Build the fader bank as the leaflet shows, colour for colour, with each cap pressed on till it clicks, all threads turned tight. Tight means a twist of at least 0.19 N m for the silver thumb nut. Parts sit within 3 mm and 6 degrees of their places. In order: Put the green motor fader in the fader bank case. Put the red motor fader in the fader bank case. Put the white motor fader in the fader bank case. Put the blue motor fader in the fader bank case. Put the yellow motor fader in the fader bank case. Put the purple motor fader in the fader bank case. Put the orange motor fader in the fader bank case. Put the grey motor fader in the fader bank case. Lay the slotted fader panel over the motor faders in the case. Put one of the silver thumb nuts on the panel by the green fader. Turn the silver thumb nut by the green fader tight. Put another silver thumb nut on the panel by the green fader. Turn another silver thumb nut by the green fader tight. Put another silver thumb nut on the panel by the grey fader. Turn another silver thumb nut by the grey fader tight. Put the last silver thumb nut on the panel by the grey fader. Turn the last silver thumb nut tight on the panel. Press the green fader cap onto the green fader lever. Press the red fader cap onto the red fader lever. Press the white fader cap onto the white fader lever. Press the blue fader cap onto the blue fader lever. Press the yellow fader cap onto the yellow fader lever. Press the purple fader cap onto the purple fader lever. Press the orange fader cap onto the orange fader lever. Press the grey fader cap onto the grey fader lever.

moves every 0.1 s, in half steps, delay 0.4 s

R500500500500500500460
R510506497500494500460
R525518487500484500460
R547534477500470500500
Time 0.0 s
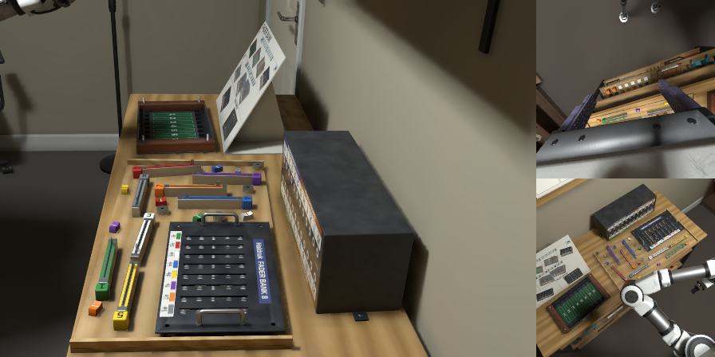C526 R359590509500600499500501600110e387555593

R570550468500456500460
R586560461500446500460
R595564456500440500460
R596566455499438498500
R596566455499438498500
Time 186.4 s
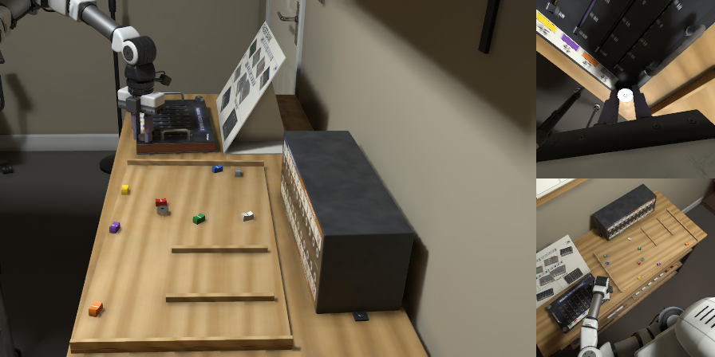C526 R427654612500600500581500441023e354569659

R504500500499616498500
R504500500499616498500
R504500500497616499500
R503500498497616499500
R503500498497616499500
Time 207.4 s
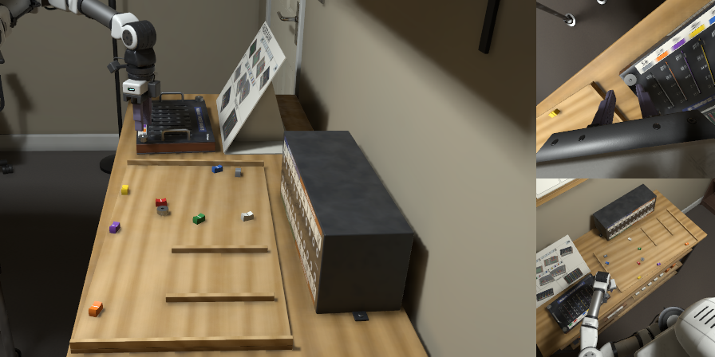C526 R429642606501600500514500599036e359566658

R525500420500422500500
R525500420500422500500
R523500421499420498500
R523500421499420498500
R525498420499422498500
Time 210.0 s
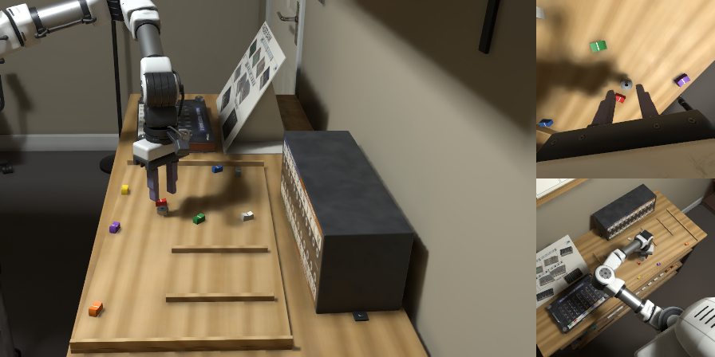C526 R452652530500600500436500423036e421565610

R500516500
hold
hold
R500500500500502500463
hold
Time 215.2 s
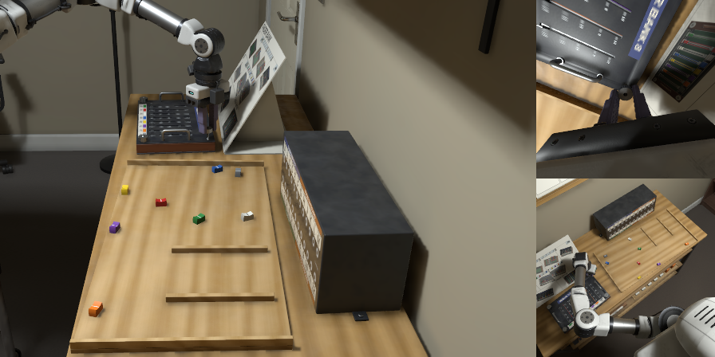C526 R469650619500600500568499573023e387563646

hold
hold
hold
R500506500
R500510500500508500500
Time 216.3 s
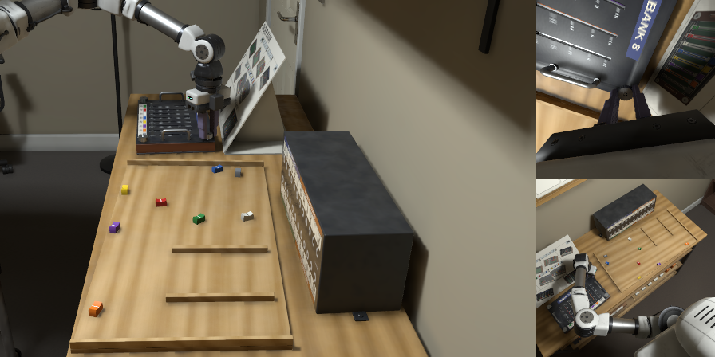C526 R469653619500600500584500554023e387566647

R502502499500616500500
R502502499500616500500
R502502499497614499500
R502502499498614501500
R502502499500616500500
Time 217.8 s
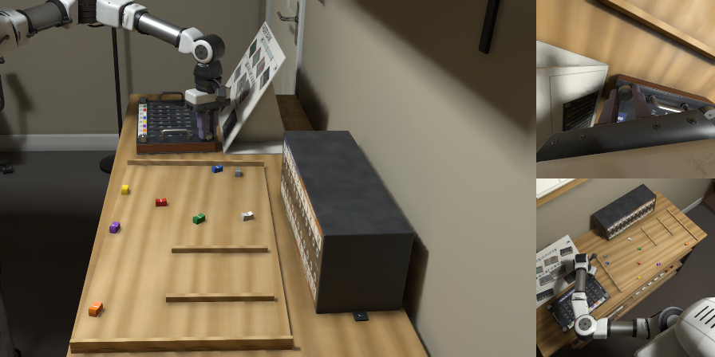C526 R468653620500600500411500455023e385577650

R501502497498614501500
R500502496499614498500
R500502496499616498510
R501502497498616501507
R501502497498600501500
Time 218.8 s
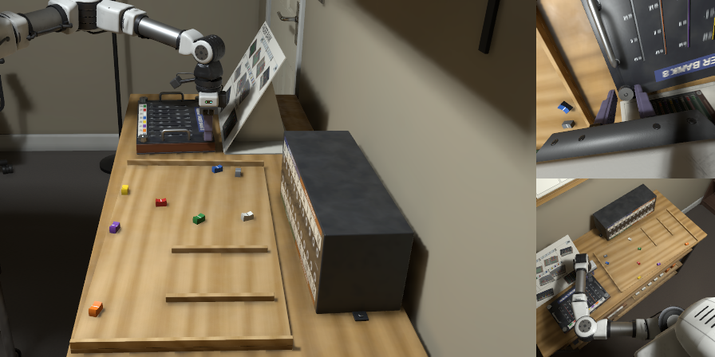C526 R469654619500600500499500600033e385581651

R500502500500384500500
R500500500500386500500
R500500500500386500500
R500500500500384500500
R500502500500384500500
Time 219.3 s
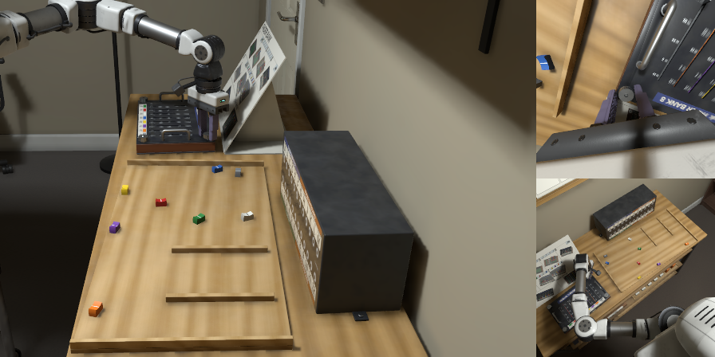C526 R469654619500600500415500553030e385580651

R500502500500386500500
R500500500500386500500
R500500500500384500500
R500500500500384500500e502498499
R500500500500386500500
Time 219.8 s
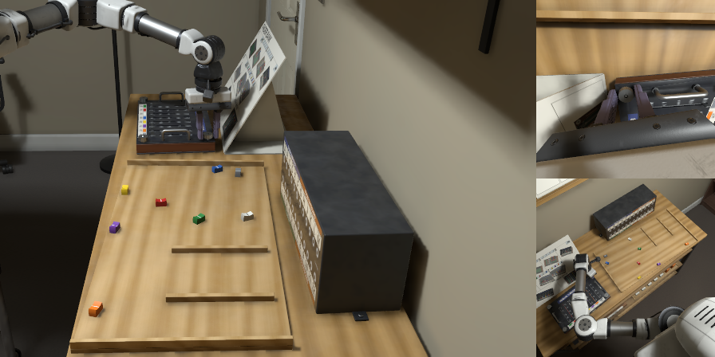C526 R469654619500600500414500449030e385577650

R500500500501386502500
R500498500501384502500
R500500500502384499500
R500500500502386499500
R500500500500386500500
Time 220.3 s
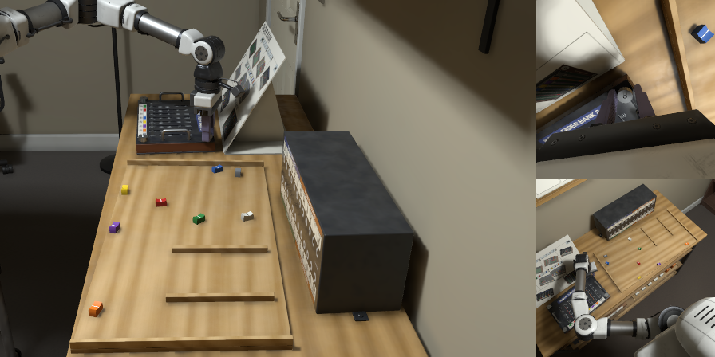C526 R469654619500600500505500400030e386575650

R500500500500386500500
R500500500500386500500
R500500500500384500500
R500500500500384500469
R500498500501386502500e503484494
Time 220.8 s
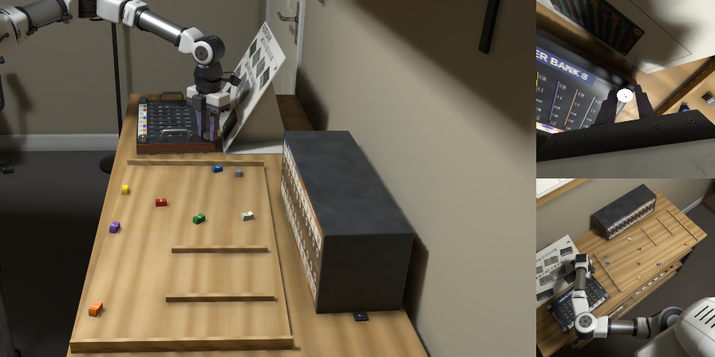C526 R469654619500600500591500458030e386571649

R500500500501402502500
R500500500500482500500
R500500500500566500500
R500500500500606500500
R500500500499616498500
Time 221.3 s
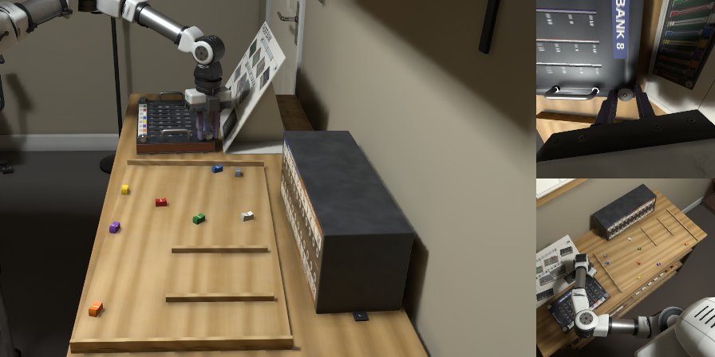C526 R469654619500600500580500559026e387566647

R500500500499616498500
R500500500500616500500
R502500499500616500500
R503500501498614501500
R503500501498614501500
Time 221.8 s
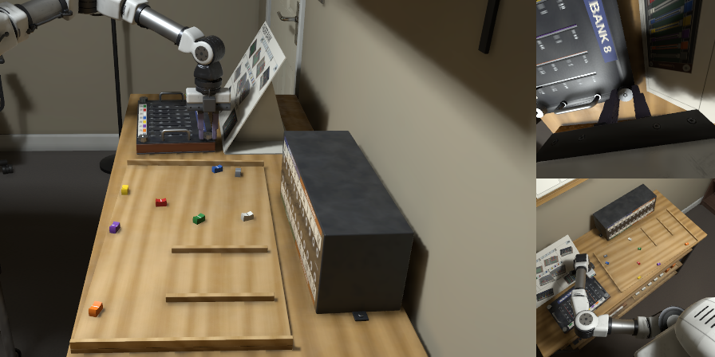C526 R468654619500600500600500494023e386570648

R503500501499616498500
R503500498499616498500
R503500498499614498500
R503500498499616498500
R503500498497616499500
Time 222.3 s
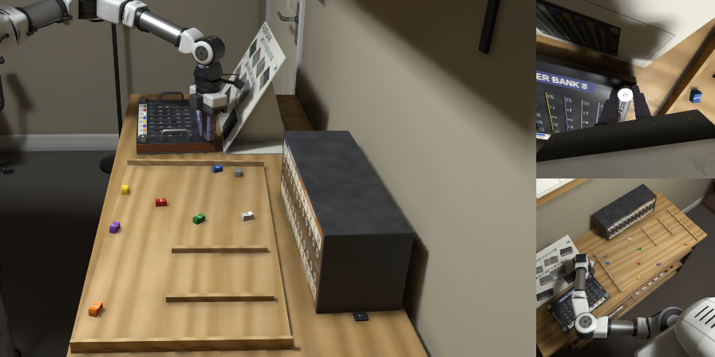C526 R468654619499600500542500409023e386574649

R503500498497616499500
R502500496497616499500
R502500496497614499500
R502500496497614499500
R502500496498616501500
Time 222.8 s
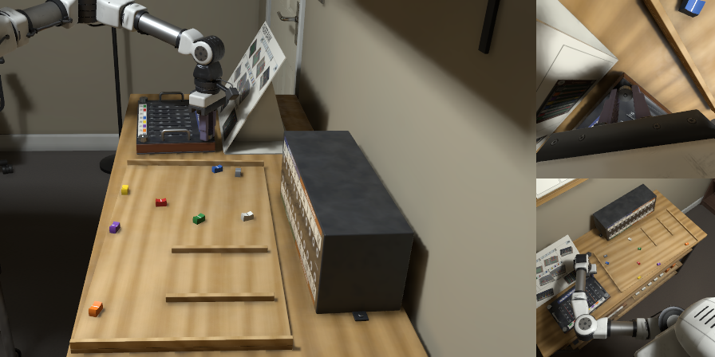C526 R468654620500600500439500421023e385577650

R502500496498616501500
R501498495498616501500
R500498496498616501500
R500498496498616501500
R500498496498614501510
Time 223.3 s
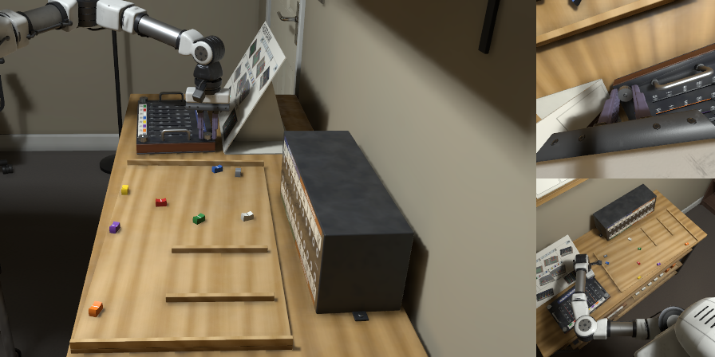C526 R468654620500600500402500518023e385579651

R500498496498614501508
R500498496498608501500
R499498498498568501500
R500500500500524500500
hold
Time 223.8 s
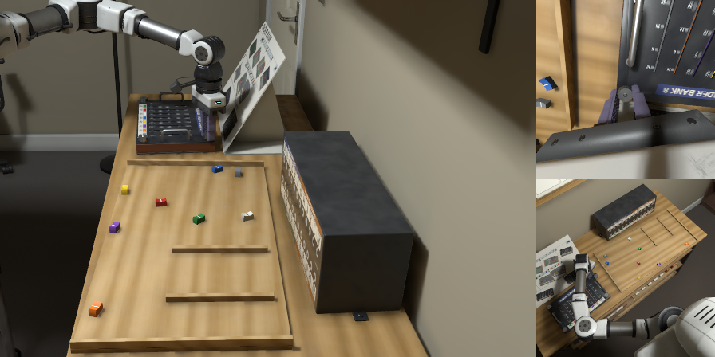C526 R469654619500600500470500595023e385581651

hold
hold
hold
R500500500500452500500
R500500500500402500500
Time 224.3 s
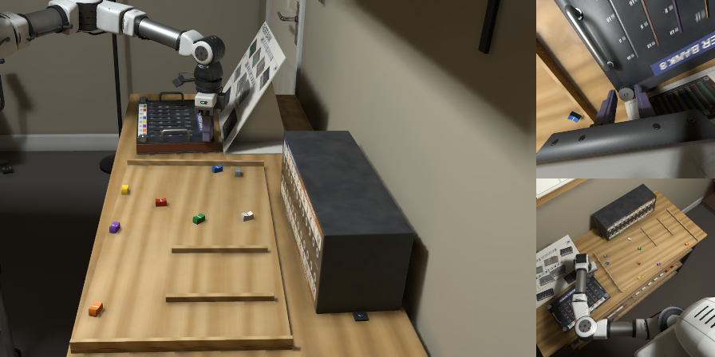C526 R469654619500600500511500599031e385581651

R500500500500386500500
R498500501500386500500e498500501
R500500500500384500500
R500502500500384500500
R500500500500386500500
R500500500500386500500
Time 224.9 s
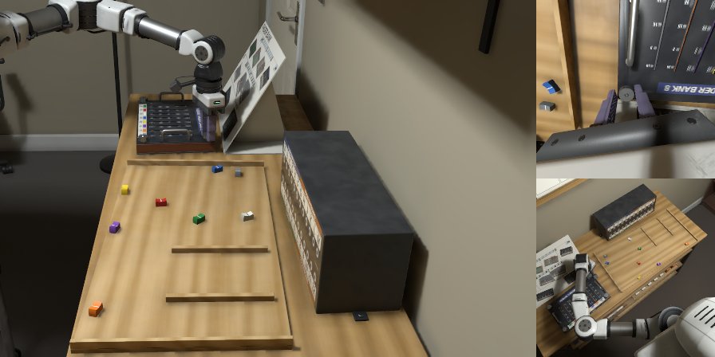C526 R469654619500600500437500578031e385580651

R500500500500384500500
R500500500500384500500
R500500500500386500500
R500500500500386500500
R500500500500384500500
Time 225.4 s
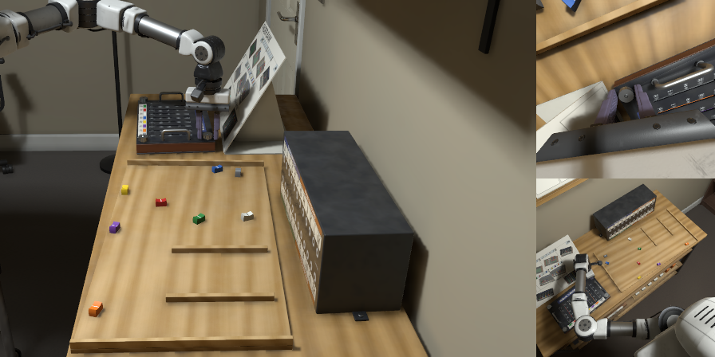C526 R469654619500600500402500480031e385579650

R500500500501384502500
R500498500501386502500e503496498
R500500500502386499500
R500500500502386499500
R500500500500384500500
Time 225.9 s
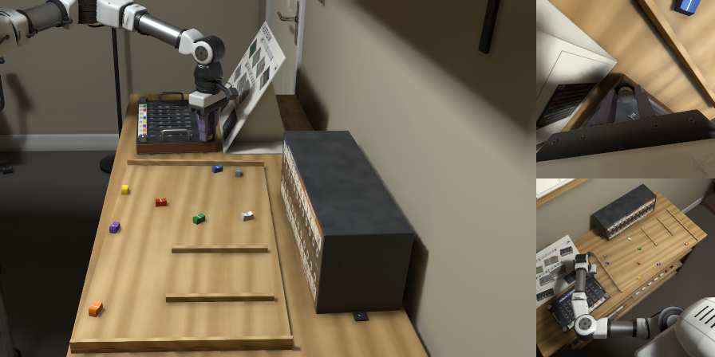C526 R469654619500600500473500404031e385576650

R500500500500384500500
R500500500500386500500
R499500498500386500500
R499500498500384500500
R500500500501384502500
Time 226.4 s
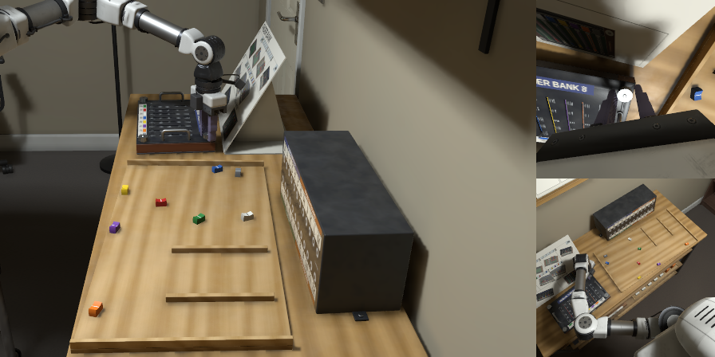C526 R469654619500600500573500431031e386573649

R500500500501386502469
R500500500502386499500
R501498502502400499500
R500500500500482500500
R500500500498568501500
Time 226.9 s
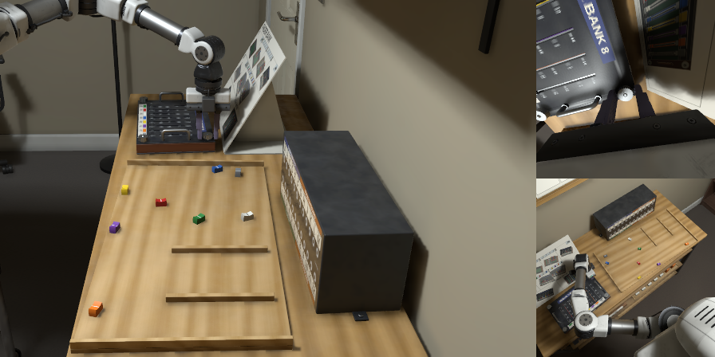C526 R469654619500600500595500532031e387568648

R500500500498608501500
R500500500500616500500e495522508
R500500500500616500500
R500500500500614500500
R503500501498614501500
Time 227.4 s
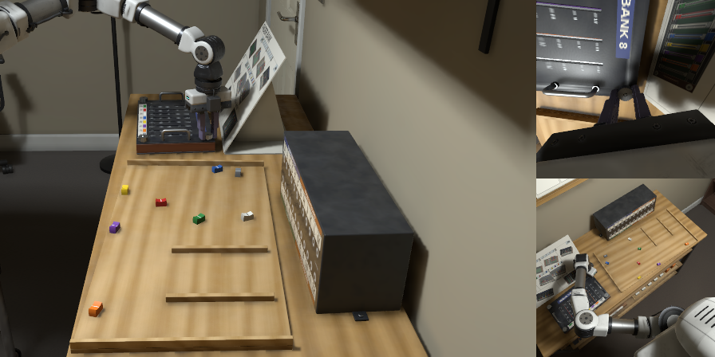C526 R469654619500600500596500527023e387568648

R503500501498616501500
R503500501499616498500
R503500501499616498500
R503500498499616498500
R503500498499614498500
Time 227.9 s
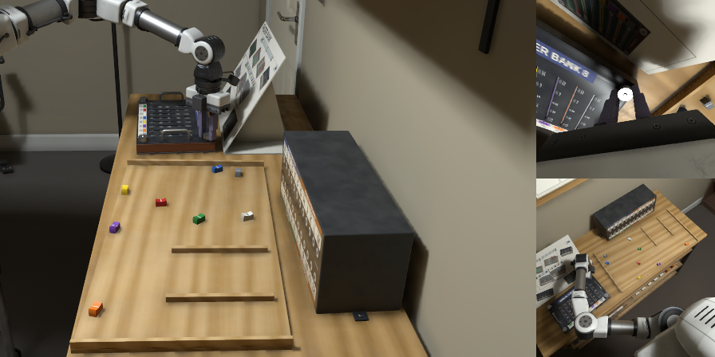C526 R468654619499600500568500427023e386573649

R503500498497614499500
R503500498497616499500
R503500498497616499500
R502500496497616499500
R502500496497616499500
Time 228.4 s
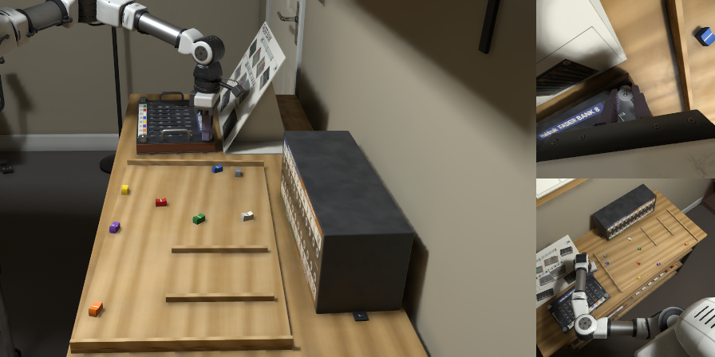C526 R468654619500600500467500405023e385576650

R502500496497614499500
R502500496497614499500
R502500496498616501500
R501500495498616501500
R500500496498616501500
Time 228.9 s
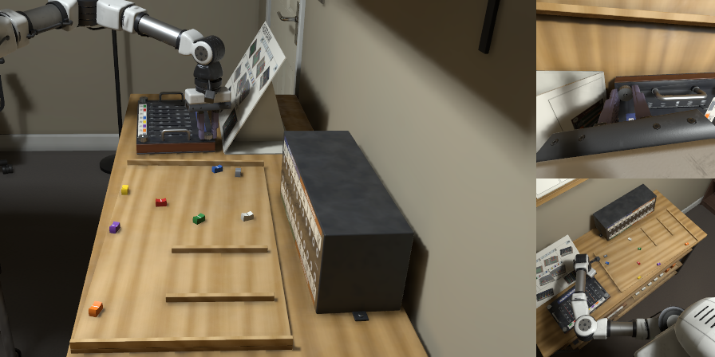C526 R468654620500600500401500485023e385578651

R500500496498616501500
R500500496498614501510
R500500496498614501508
R500500496498600501500
R499498498498520501500
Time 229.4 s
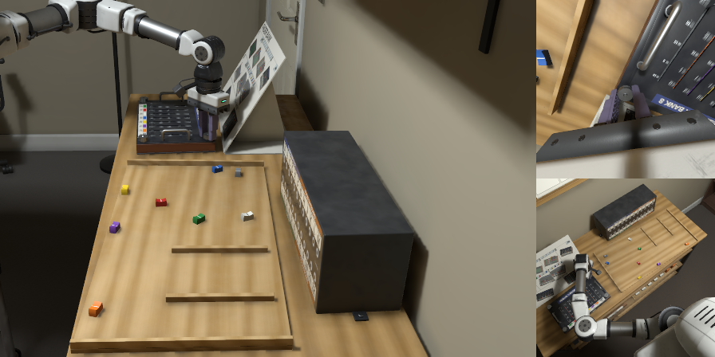C526 R469654620500600500441500581023e385580651

R500500500500432500500
R500500500500392500500
R500500500500386500500
R500500500500384500500e500500500
R500500500500384500500
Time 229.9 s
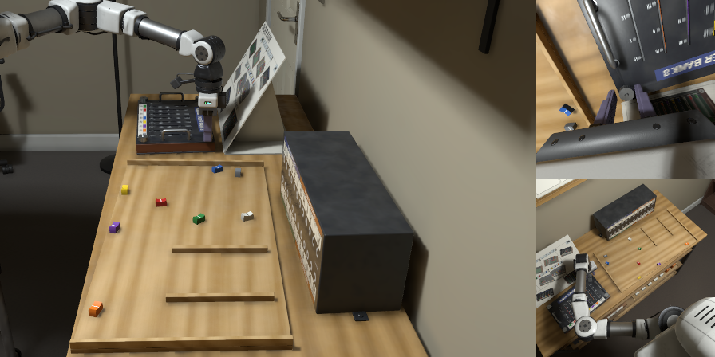C526 R469654619500600500475500597031e385581651

R500500500500386500500
R500500500500386500500
R500500500500384500500
R500500500500384500500
R500500500501386502500
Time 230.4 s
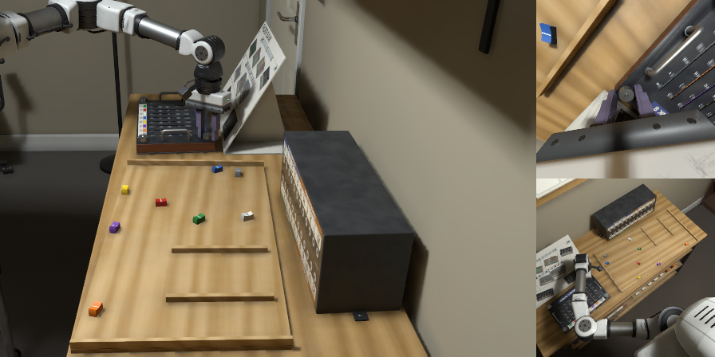C526 R469654619500600500403500523031e385580651

R500500500501386502500
R500500500502384499500
R500500500502384499500e500498500
R500500500500386500500
R500500500500386500500
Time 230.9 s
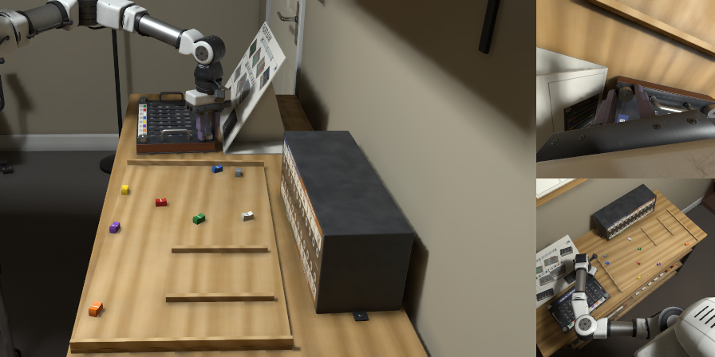C526 R469654619499600500434500425031e385577650

R500500500500384500500
R500500500500384500500
R500500500500386500500
R500500500502386499500
R500500500503386501500
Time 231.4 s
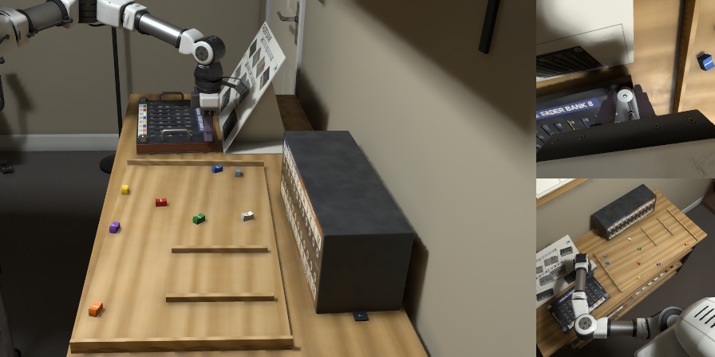C526 R469654619500600500537500407031e386575650

R500500500500384500500
R500498500500384500500
R498498501500386500469
R500500500500386500500
R500500500500392500500
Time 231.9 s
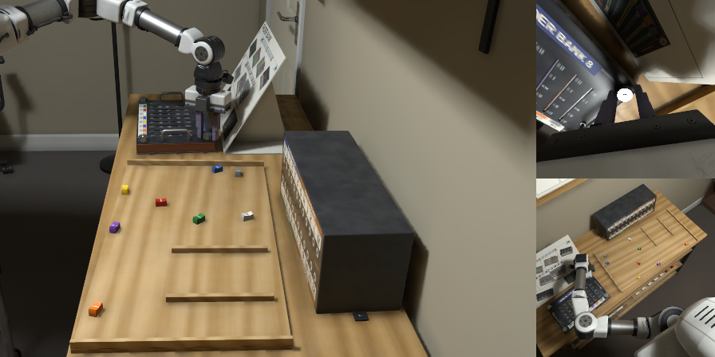C526 R469654619500600500599500489031e386571649

R500500500500432500500
hold
hold
hold
hold
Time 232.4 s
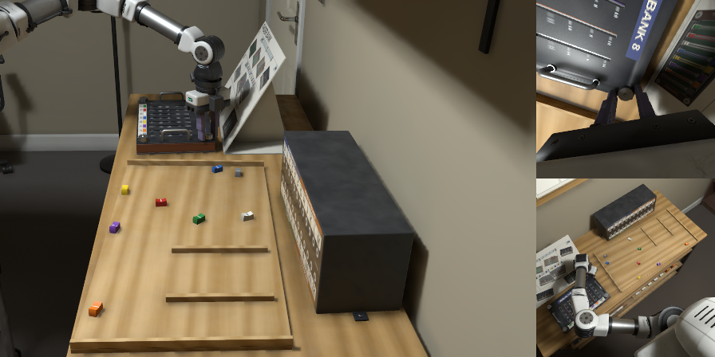C526 R469654619500600500567500574024e387566647

hold
R500500500500548500500
R500500500500596500500e500524507
R500500500500614500500
R500500500498614501500
R500500500498614501500
R502500499500616500500
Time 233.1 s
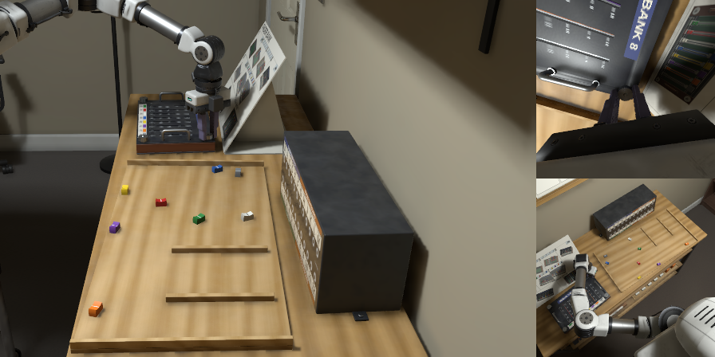C526 R469654619500600500588500547023e387568648

R502500499500616500500
R502500499500614500500
R502500499500614500500
R502500499498616501500
R502500499498616501500
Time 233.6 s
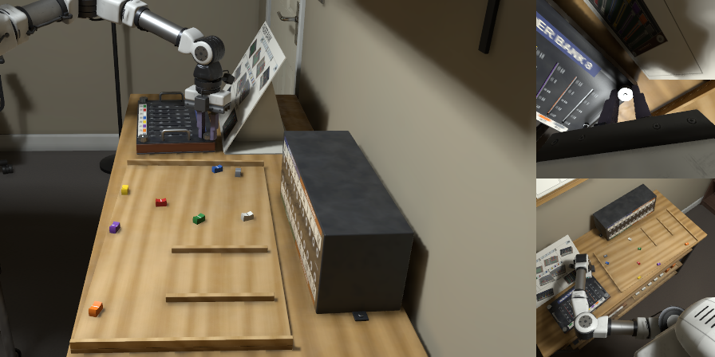C526 R468654619500600500582500443023e386573649

R503500498499616498500
R503500498499616498500
R503500498497616499500
R503500498497614499500
R502500496497614499500
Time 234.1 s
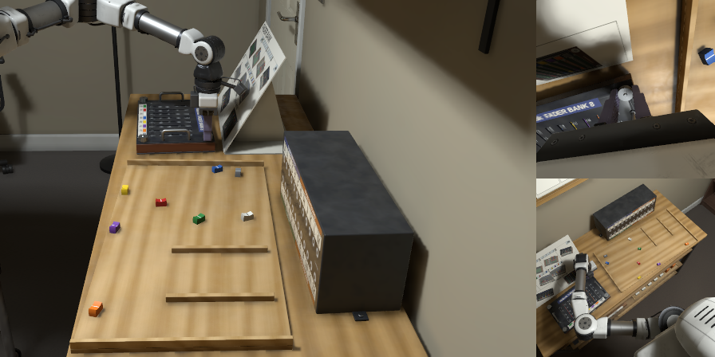C526 R468654619500600501488500401023e385576650

R502500496497616499500
R502500496498616501500
R501498497500616500500
R501498497497616499500
R501498497497614499500
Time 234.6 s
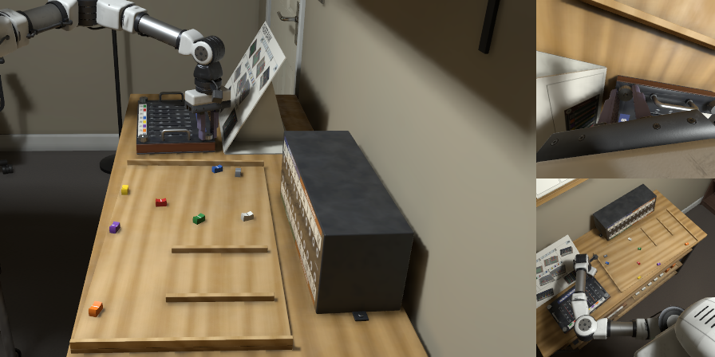C526 R468654619500600500407500464023e385578650

R501498497500614500500
R501498497500616500500
R501498497498616501510
R501498497498616501508
R501498497500600500500
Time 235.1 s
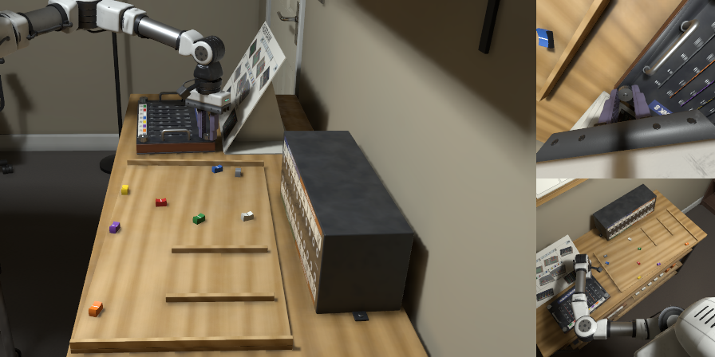C526 R468654619500600500425500566023e385580651

R501498497500518500500
R501498497500432500500
R500500500500392500500
R498502501500384500500e498502501
R498502501500384500500
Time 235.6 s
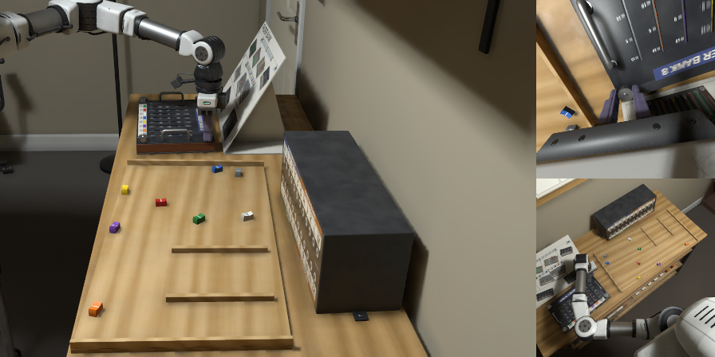C526 R469654619500600500494500600033e385581651

R500500500500386500500
R500498500500386500500
R500500500500384500500
R500500500500384500500
R500500500502386499500
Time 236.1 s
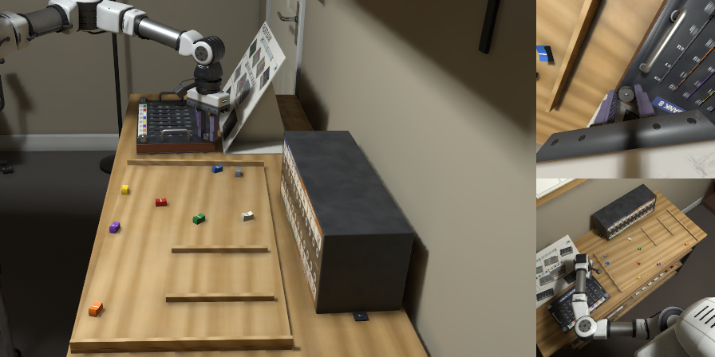C526 R469654619500600500410500544031e385580651

R500500500501386502500
R500500500500384500500
R500500500500384500500
R500500500500386500500e500496500
R500500500500386500500
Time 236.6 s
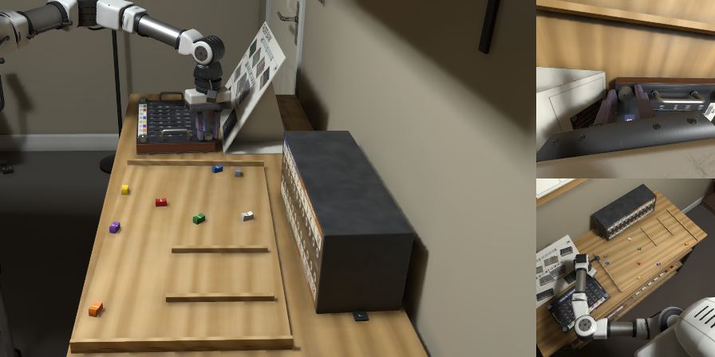C526 R469654619500600500420500441031e385578650

R500500500502384499500
R500500500503384501500
R500500500500386500500
R500500500500386500500
R500498500500386500500
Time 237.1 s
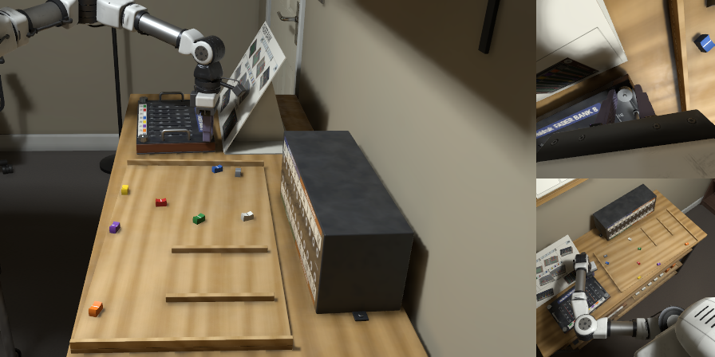C526 R469654619500600500516500401031e385575650

R500500500500386500500
R500500500500384500500
R500500500500384500500e502490496
R500500500501386502469
R500500500501386502500
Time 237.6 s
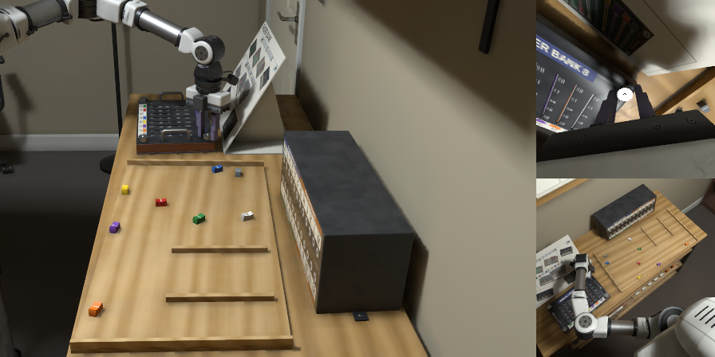C526 R468654619500600500595500468031e386571649

R500498500502400499500
R500500500500480500500
R500500500500566500500
R500500500500604500500
R500500500500612500500
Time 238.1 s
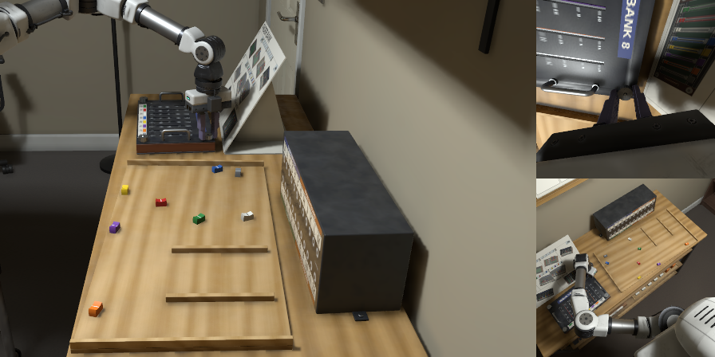C526 R469654619500600500575500566023e387567647

R500500500500612500500
R501500502498612501500
R501500502498612501500
R503500501500612500500
R503500501499612498500
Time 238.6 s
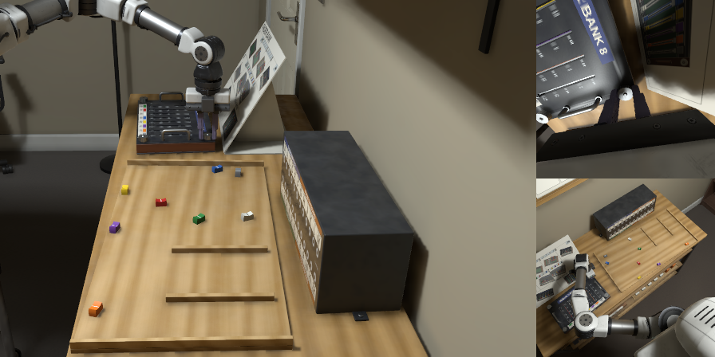C526 R468654619500600500599500486023e386571649

R503500501499612498500
R504500500499612498500
R503500498499612498500
R503500498499612498500
R503500498497612499500
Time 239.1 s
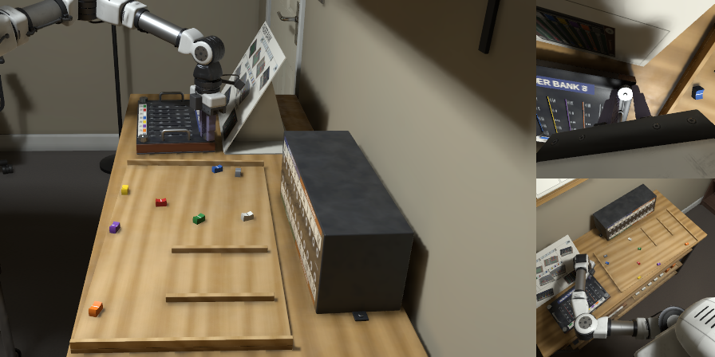C526 R468654619500600500537500407023e385574650

R503498498497612499500
R503498498497612499500
R502498496497612499500
R502498496497612499500
R502498496498612501500
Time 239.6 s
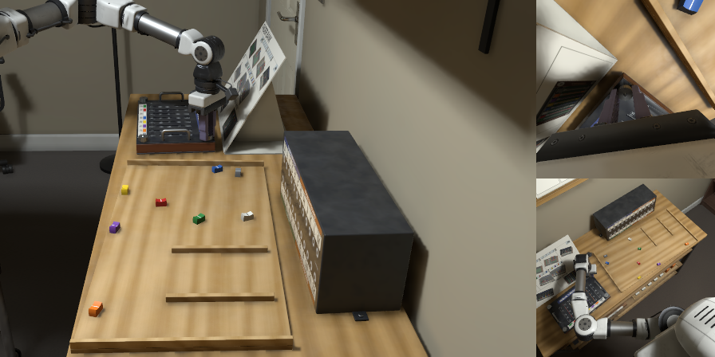C526 R468654620500600500437500422023e385577650

R501498495498612501500
R501498495498612501500
R501498495498612501500
R500498496498612501500
R500498496498612501500
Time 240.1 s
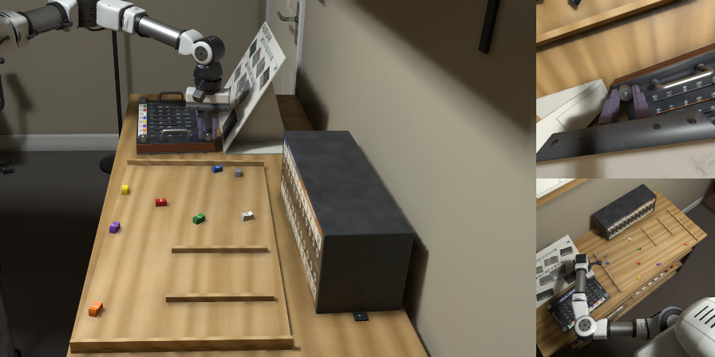C526 R468654620500600501401500517023e385579651

R500498496498612501500
R501498497498606501500
R501498497500568500500
R501500497499526498500
hold
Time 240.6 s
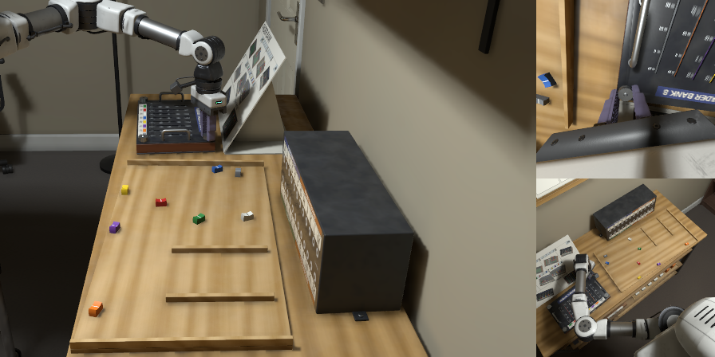C526 R468654619500600500465500594024e385581651

R501500497500502500500
R501500497500504500500
R501500497500518500500
R501500497500532500500
R501500497500526500500
hold
